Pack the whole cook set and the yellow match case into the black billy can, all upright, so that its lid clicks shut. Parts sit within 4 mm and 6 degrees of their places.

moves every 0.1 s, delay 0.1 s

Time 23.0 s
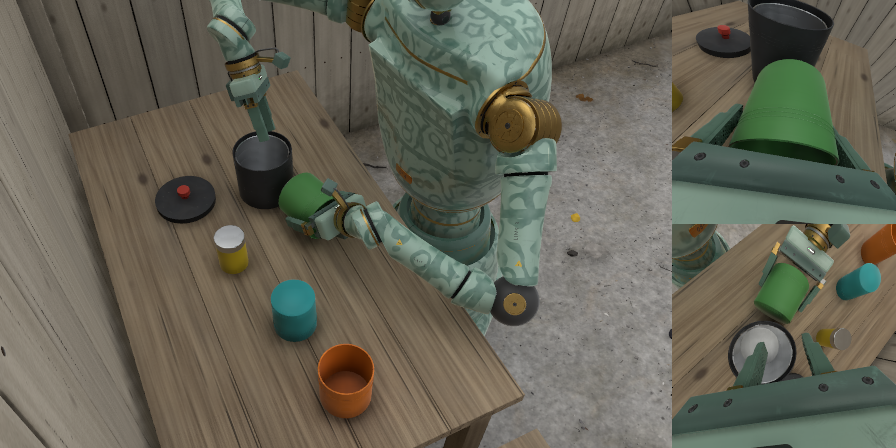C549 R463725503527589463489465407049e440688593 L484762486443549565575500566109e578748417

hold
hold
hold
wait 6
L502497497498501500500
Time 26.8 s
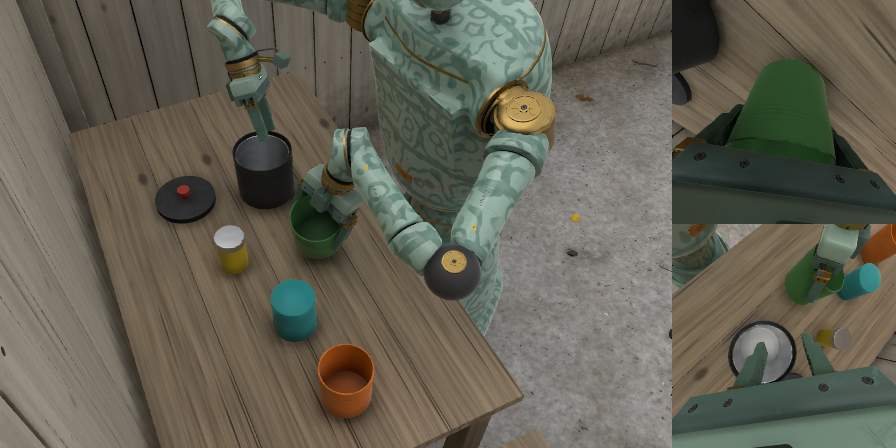C549 R463725503527589464489465407049e440688593 L487754463465593490571519432105e545714408

L499502494485511502500
L499503495486511501500
L499505495487509501500
L499507496490507502500
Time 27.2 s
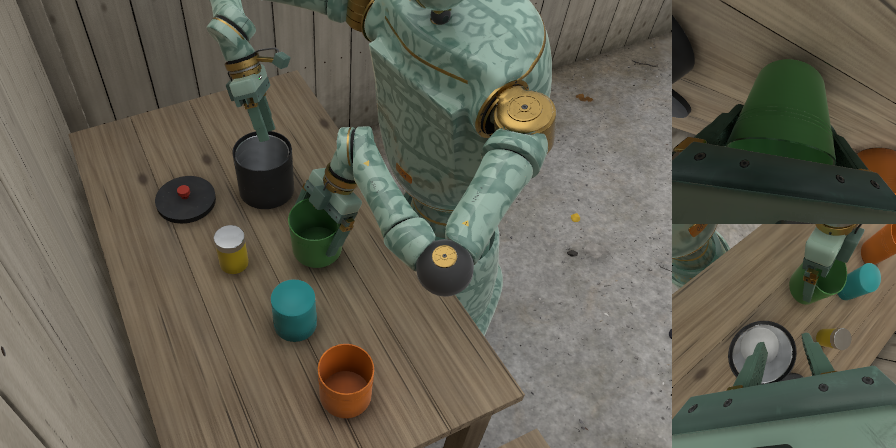C549 R463725503527589464489465407049e440688593 L486756461461589477559505419105e542713410

L500509497493506501500
L501510498496503500500
L501510499
L500507501
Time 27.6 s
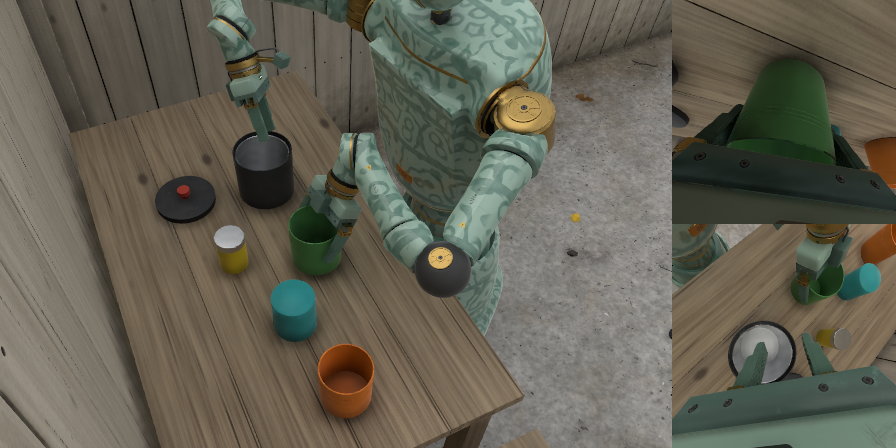C549 R463725503527589463489465407049e440688593 L486760460458587473555500416105e542716410

L501505501500500500500
hold
L501504500
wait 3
L500500500500500500500
hold
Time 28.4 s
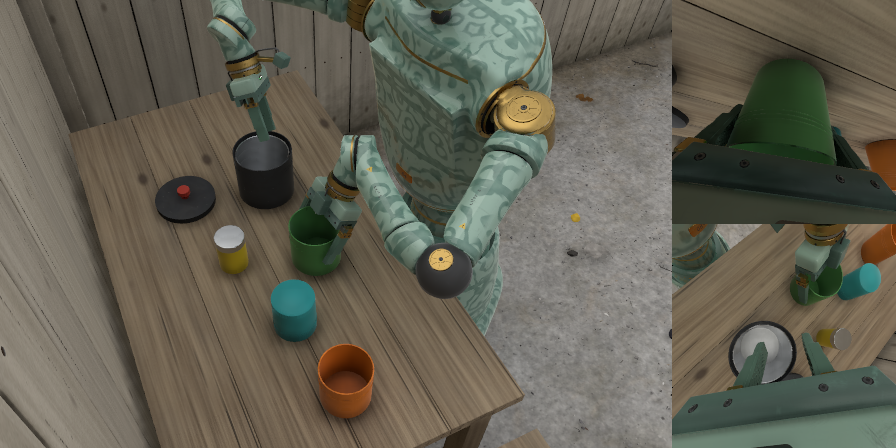C549 R463725503527589463489465407049e440688593 L486760460458586473555500416104e543717410

hold
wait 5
L500499500
L501501500500500500510
L501502500
